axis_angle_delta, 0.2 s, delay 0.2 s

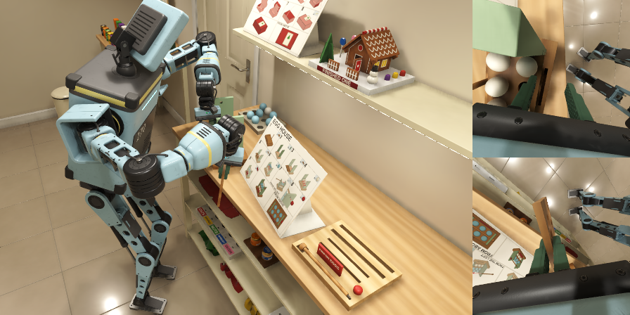R 457 -216 217, -14 11 -98, -99 -7 13, 9. L 328 161 145, 9 -17 -98, -93 -35 -3, 48. Base. Camera 630 -1192 999, -11 81 -58, 99 14 1

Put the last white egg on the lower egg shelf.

right position: 0.0 0.0 0.0; rotation: 0.27 0.96 -0.12 0.1; gripper: 0.0
left position: 6.2 8.0 3.7; rotation: 0.98 0.11 -0.17 16.6; gripper: 5.3
base: 0.0 0.0 0.0
